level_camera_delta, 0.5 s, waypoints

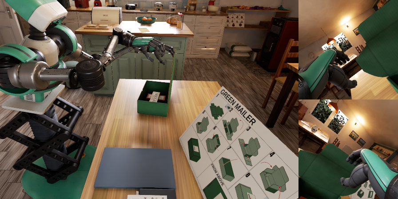R 48 314 939, 61 79 -11, 77 -62 -14, 55, tips 15 12 124, 21 81 126, 4 82 125, -12 82 122, -28 85 109. L 130 400 1136, 68 70 -22, -68 71 19, 65, tips 15 -6 124, 21 -87 126, 4 -87 125, -12 -87 122, -27 -88 110. Base. Camera 1400, 1 52 85, 100 -3 0

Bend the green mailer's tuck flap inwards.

R530430490492500456500t500500500i500500500m500500500r500500500l500499500 L500501501500500500501t500499500i500500500r499500500l500498500 B500500500
